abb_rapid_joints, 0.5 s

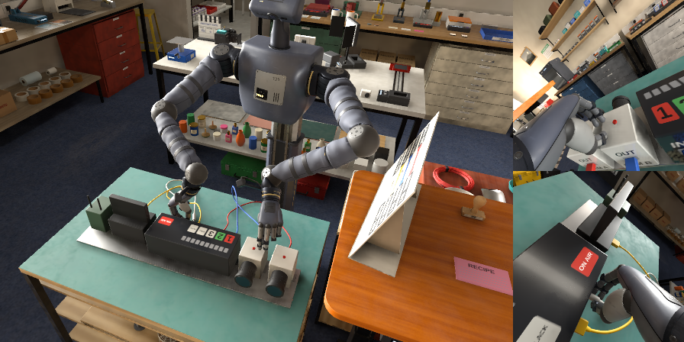R joints 66 19 -91 76 56 -94 146, 553 -111 55, 1 26 -97, 10 -96 -25, 6, tips 14 37 123, 25 58 125, 5 57 125, -10 42 57, -22 41 51. L joints 86 35 -125 109 -163 82 -54, 567 207 119, 32 13 -94, -86 -38 -35, 15, tips 15 -33 123, 24 -62 125, 6 -62 126, -10 -40 66, -21 -39 60. Torso joints 792. Base. Camera 1263 498 979, -72 -34 -60, -45 89 4
T_ROB_R: MoveAbsJ [66.5,18.8,-90.8,76.4,55.7,-94.3,146.1], vmax, fine, tool0;
T_ROB_R: g_MoveTo 5.6;
T_ROB_R: Set_thumb [14.4,36.9,123.2];
T_ROB_R: Set_index [24.9,57.6,125.0];
T_ROB_R: Set_middle [5.5,57.3,125.0];
T_ROB_R: Set_ring [-10.0,41.6,56.8];
T_ROB_R: Set_little [-21.6,41.2,51.1];
T_ROB_L: MoveAbsJ [85.9,35.5,-125.1,108.6,-163.5,81.6,-54.3], vmax, fine, tool0;
T_ROB_L: g_MoveTo 14.5;
T_ROB_L: Set_thumb [14.7,-32.7,123.2];
T_ROB_L: Set_index [23.9,-62.4,125.0];
T_ROB_L: Set_middle [6.1,-62.0,125.6];
T_ROB_L: Set_ring [-9.7,-40.2,66.1];
T_ROB_L: Set_little [-21.3,-39.2,59.5];
Set_torso [791.9];
Set_base [0.0,0.0,0.0];

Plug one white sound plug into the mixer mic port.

T_ROB_R: MoveAbsJ [66.8,16.9,-90.4,72.9,55.5,-93.4,144.4], vmax, fine, tool0;
T_ROB_R: g_MoveTo 0.0;
T_ROB_R: Set_thumb [19.4,66.1,108.9];
T_ROB_R: Set_index [20.8,42.7,119.0];
T_ROB_R: Set_middle [5.1,42.6,117.4];
T_ROB_R: Set_ring [-10.0,42.5,55.9];
T_ROB_R: Set_little [-20.8,40.5,51.4];
T_ROB_L: MoveAbsJ [85.0,35.2,-125.5,107.6,-163.6,80.7,-54.3], vmax, fine, tool0;
T_ROB_L: g_MoveTo 36.7;
T_ROB_L: Set_thumb [14.8,-10.7,126.2];
T_ROB_L: Set_index [23.7,-62.5,125.5];
T_ROB_L: Set_middle [6.1,-62.2,125.7];
T_ROB_L: Set_little [-21.2,-39.2,59.7];
